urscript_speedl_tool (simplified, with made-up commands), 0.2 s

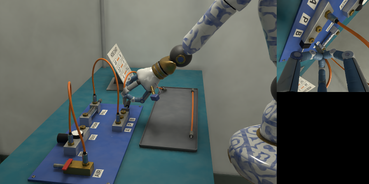R -50 396 1066, -76 62 18, -63 -77 0, 3, tips 0 -10 131, 10 3 134, -8 1 135. Base. Camera 497, 0 34 94, 100 0 0

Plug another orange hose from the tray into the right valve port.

speedl(in_tool([-0.001, -0.016, 0.017, -0.04, -0.13, -0.15]), a=5)
rq_move(255)
set_thumb([0.000, 0.000, 0.000])
set_index([0.000, 0.000, 0.000])
set_middle([0.000, 0.000, 0.000])
set_base([0.000, 0.000, 0.00])
